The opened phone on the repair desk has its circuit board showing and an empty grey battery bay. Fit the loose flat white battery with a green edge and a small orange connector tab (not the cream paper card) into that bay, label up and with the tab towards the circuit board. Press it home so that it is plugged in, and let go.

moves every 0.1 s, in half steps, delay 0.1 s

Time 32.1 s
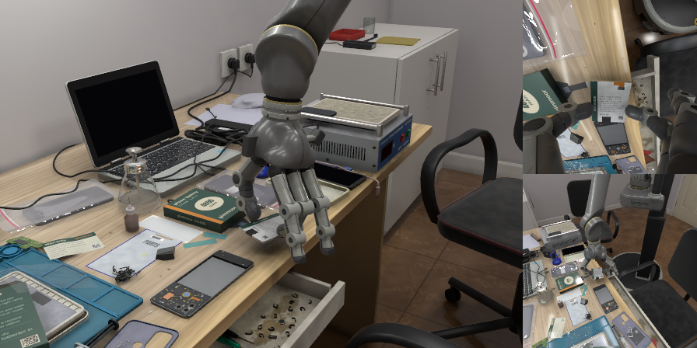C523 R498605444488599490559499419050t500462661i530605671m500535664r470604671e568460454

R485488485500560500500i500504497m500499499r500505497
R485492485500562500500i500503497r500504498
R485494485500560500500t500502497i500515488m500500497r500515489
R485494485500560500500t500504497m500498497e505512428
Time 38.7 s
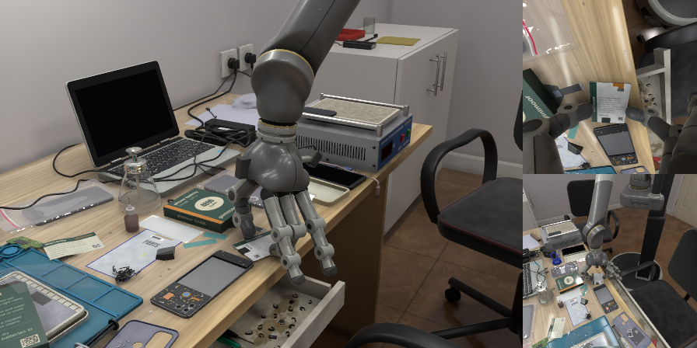C523 R495614442487599492559501419049t500463660i530624657m500535661r470623659e565467451

Rt500499503i500500501m500498500r500502498
Rt500499504i500497503m500495498r500499501
Ri500494505r500497503
Ri500493506r500496503
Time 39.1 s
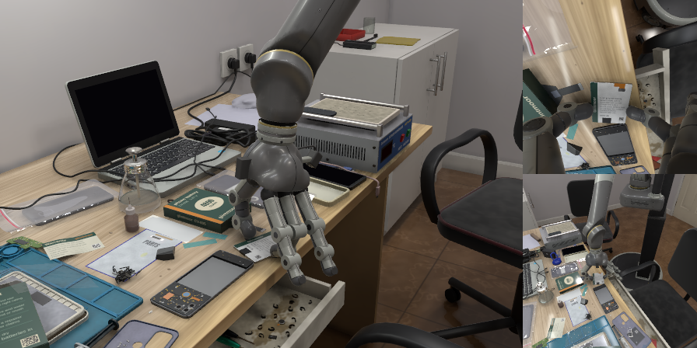C523 R495614442487599491559500419051t500462661i530623658m500536662r470622660e565467452

Rt500501502i500492506r500496503
Rt500501501i500492506r500497502
R500502500i500493505r500495504
R500498500i500495504r500494504
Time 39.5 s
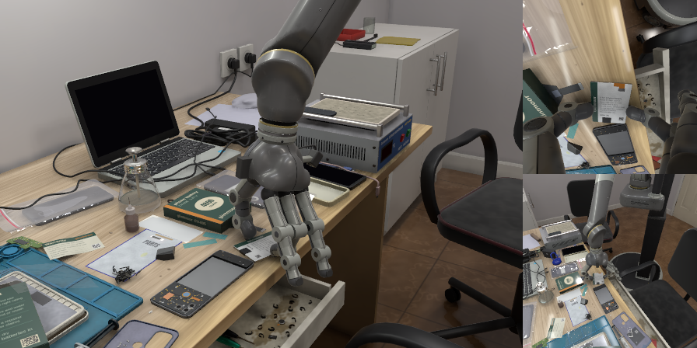C523 R496613442487599491559501419050t500462662i530614665m500536662r470617664e565467452

R502494501
R503490499
R501486498t500502498r500498501
R500482500
